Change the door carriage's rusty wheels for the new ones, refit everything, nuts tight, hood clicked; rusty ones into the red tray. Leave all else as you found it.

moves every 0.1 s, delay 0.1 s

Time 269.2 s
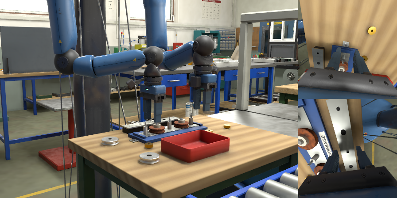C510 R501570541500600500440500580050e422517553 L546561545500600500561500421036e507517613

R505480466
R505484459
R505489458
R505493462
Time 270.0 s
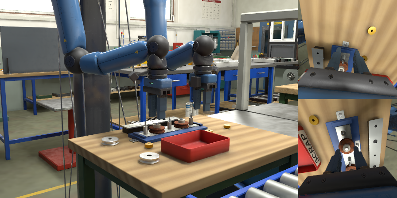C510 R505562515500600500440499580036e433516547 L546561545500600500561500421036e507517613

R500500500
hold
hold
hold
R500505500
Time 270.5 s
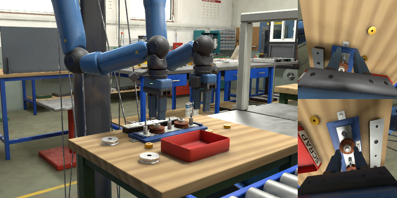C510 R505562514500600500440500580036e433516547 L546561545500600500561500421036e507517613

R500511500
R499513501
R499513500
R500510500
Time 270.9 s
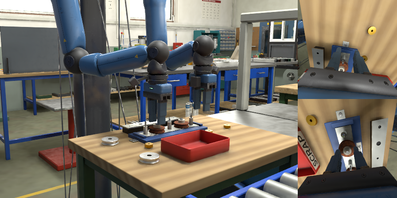C510 R504567514500600500440500580036e432516547 L546561545500600500561500421036e507517613

R500506500
hold
hold
R500500500500499500476
hold
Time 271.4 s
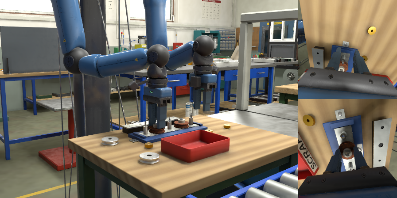C510 R504569514500600500440500580036e432516547 L546561545500600500561500421036e507517613

hold
hold
hold
hold
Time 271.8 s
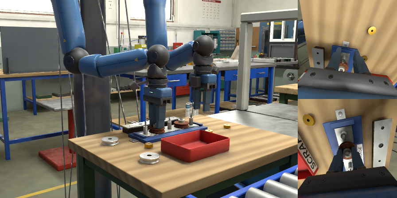C510 R504569514500600500439500579024e432516547 L546561545500600500561500421036e507517613

hold
hold
R500498500
R500496500 L499499499
R500493500 L493496495
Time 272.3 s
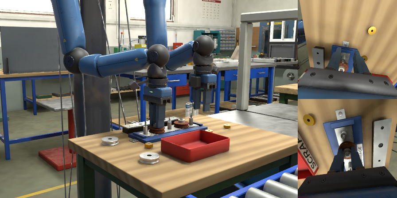C510 R505569514500600500439500579023e432516547 L546561545500600500561500421036e507517613

R500491501 L485493490
R500488501 L475494484
R499486498 L469497479
R492484490 L469500479
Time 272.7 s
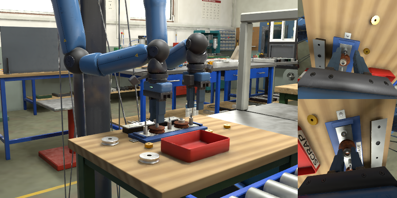C510 R505564514500600500439500579023e432516547 L538559539500600500561500421036e507517611

R485484481 L473503482
R478491472 L480506487
R473499466 L488508492
R472507465 L495505496
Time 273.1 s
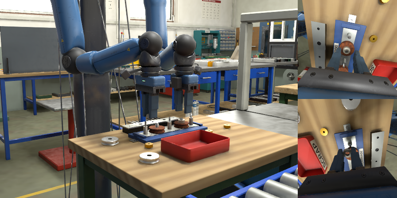C510 R497559505500600500439500579023e431516546 L528561532500600500561500421036e507517608

R473513466
R475520468 L500500500
R479525472
R486528481
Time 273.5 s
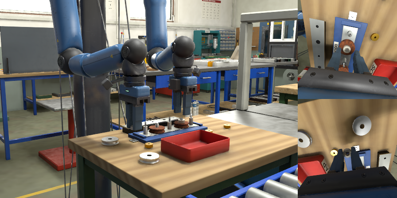C510 R486566490500600501439499579023e428517544 L527562531500600500561500421036e507517608

R493527490
R497519496
R499510499
R500505501
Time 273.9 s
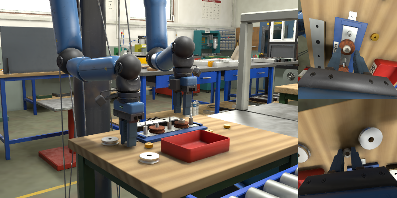C510 R482576485500600500439500579023e428516543 L527562531500600500561500421036e507517608

R500502501500500499510
hold
R500500500
hold
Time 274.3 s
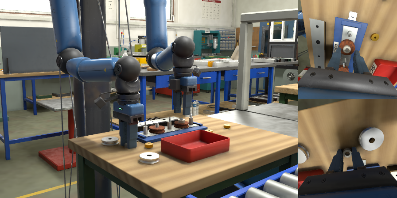C510 R482577486500600500439500579033e427517544 L527562531500600500561500421036e507517608

hold
hold
L499505500
L499511500
L499514501
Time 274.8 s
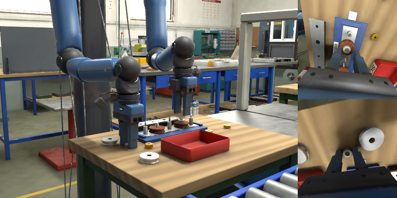C510 R483577486500600500439500579033e427517544 L527563531500600500561500421036e507517608

L499513500
L500509500
L500506500
hold
